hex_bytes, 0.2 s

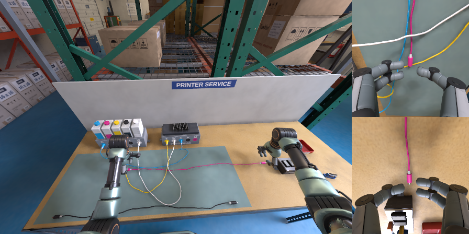R 549 677 368, 11 99 0, -7 0 100, 21, tips 0 -19 129, 12 19 131, -12 18 130. L -285 676 324, -11 99 -1, 4 0 -100, 23, tips 0 20 129, 12 -19 131, -12 -20 131. Base. Camera 1588, 0 66 75, 100 0 0

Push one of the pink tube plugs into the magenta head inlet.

8377F392C8077EF812D2280080080080080080080080080080E827939800800800D1E800800800800800800800800800800800800
